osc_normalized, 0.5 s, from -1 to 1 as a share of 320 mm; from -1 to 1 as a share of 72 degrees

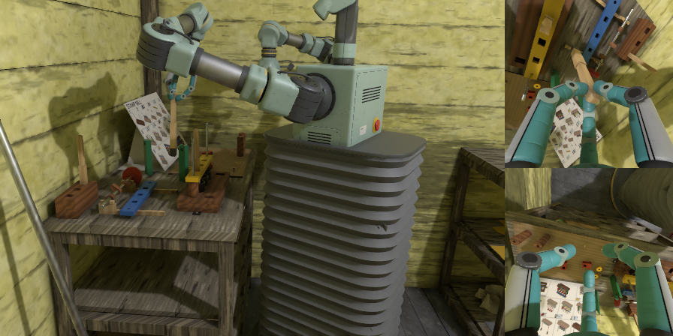R 428 -241 1061, 0 0 -100, -23 97 0, 42, tips 0 -29 146, 26 15 146, -25 15 147. L 474 223 1096, 26 16 -95, -4 99 16, 9, tips 0 15 146, 9 -5 145, -11 -6 146. Base. Camera -449 1154 1253, 54 -80 -29, -82 -56 3

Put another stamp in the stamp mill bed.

[0.000, -0.004, -0.001, 0.000, 0.000, 0.000, 0.41, 0.000, 0.000, 0.000, 0.000, 0.000, 0.000, 0.000, 0.000, 0.000, -0.106, -0.152, -0.093, -0.004, -0.001, -0.005, 0.99, 0.000, 0.000, 0.000, 0.006, -0.002, 0.004, 0.000, 0.000, 0.000, 0.000, 0.000, 0.000]
